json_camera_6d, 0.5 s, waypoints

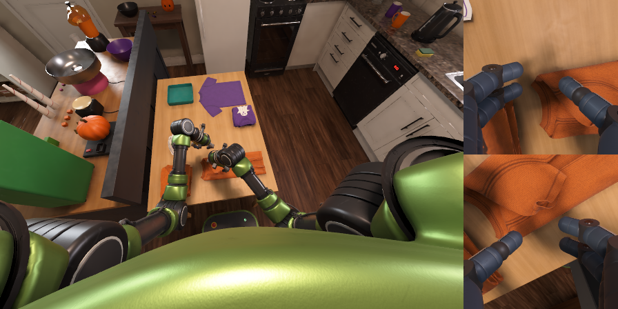R -64 63 808, 0 37 93, 94 32 -12, 36, tips 0 -27 146, 12 26 147, -12 26 146. L -160 -45 869, -10 24 97, 98 19 6, 36, tips 0 27 146, 12 -26 146, -12 -26 146. Base. Camera 892, 0 -44 -90
{"right": {"position": [-0.064, 0.063, 0.808], "rotation": [0.338, -0.875, 0.346, 0.941, 0.315, -0.120], "gripper": 0.036, "thumb": [0.000, -0.027, 0.146], "index": [0.012, 0.026, 0.147], "middle": [-0.012, 0.026, 0.146]}, "left": {"position": [-0.160, -0.045, 0.869], "rotation": [0.169, -0.953, 0.252, 0.980, 0.189, 0.057], "gripper": 0.036, "thumb": [0.000, 0.027, 0.146], "index": [0.012, -0.026, 0.146], "middle": [-0.012, -0.026, 0.146]}, "base": [0.000, 0.000, 0.000]}

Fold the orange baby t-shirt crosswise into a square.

{"right": {"position": [-0.146, 0.077, 0.797], "rotation": [0.248, -0.897, 0.367, 0.969, 0.233, -0.084], "gripper": 0.036, "thumb": [0.000, -0.027, 0.146], "index": [0.012, 0.026, 0.146], "middle": [-0.012, 0.026, 0.146]}, "left": {"position": [-0.164, -0.026, 0.847], "rotation": [-0.149, -0.855, 0.496, 0.989, -0.135, 0.064], "gripper": 0.036, "thumb": [0.000, 0.027, 0.146], "index": [0.012, -0.026, 0.146], "middle": [-0.012, -0.026, 0.146]}, "base": [0.000, 0.000, 0.000]}
